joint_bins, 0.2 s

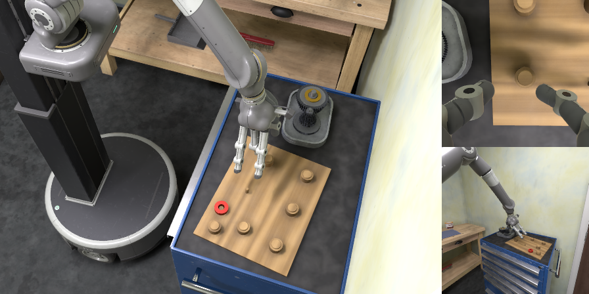R joints 7 38 -5 101 4 29 77, 689 -120 102, 29 -3 -96, -26 -96 -5, 48, tips 0 -37 176, 30 120 161, 0 35 178, -30 124 157. Torso joints 925. Base. Camera 739 -867 1210, -13 52 -84, 97 25 0

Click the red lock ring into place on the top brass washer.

139 132 123 122 127 144 122 80 128 128 128 128 127 129 128 128 128 128 128 128 128 128 128 128
